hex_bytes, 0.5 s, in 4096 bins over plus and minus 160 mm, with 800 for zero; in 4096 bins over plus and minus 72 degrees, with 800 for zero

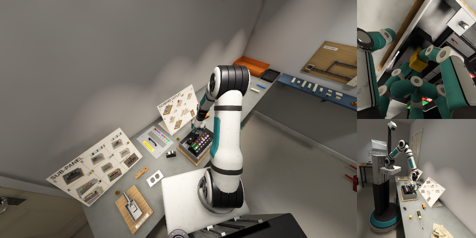R 146 805 536, -6 100 -7, 45 -3 -89, 49, tips 0 -61 147, 21 -7 148, -12 -17 93, -9 13 150, -15 -4 149. Base. Camera 921, 0 77 64, 100 0 0

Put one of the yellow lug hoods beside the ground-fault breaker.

8157F69197FF7F5804B52800800800800800800800800800800800800800800800800800800
